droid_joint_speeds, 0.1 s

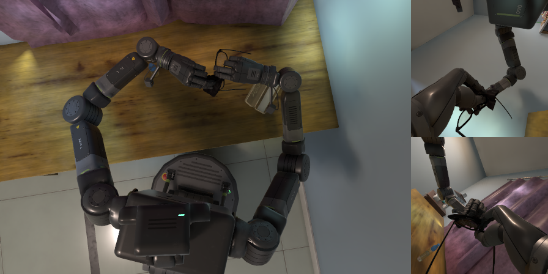R joints 48 20 -26 83 119 -70 -81, 498 -6 332, 17 83 -53, -30 55 78, 0, tips 15 42 123, 22 55 124, 6 57 124, -10 43 56, -22 42 51. L joints 62 36 -59 83 -22 68 65, 451 14 332, 5 -91 -42, 55 37 -74, 0, tips 13 -36 126, 24 -49 125, 6 -50 127, -10 -43 56, -22 -42 51. Torso joints 311. Base. Camera 186 -44 1313, 9 3 -100, 23 -97 -1

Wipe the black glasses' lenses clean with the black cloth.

[0.00, 0.00, 0.00, 0.00, 0.00, 0.00, 0.00, 1.00, 0.000, 0.000, 0.000, 0.000, 0.000, 0.000, 0.000, 0.000, 0.000, 0.000, 0.000, 0.000, 0.000, 0.000, 0.000, -0.06, 0.16, 0.09, 0.10, 0.12, 0.03, 0.04, 1.00, 0.000, 0.000, 0.000, 0.000, 0.000, 0.000, 0.000, 0.000, 0.000, 0.000, 0.000, 0.000, 0.000, 0.000, 0.000, 0.000, 0.000, 0.000, 0.00]
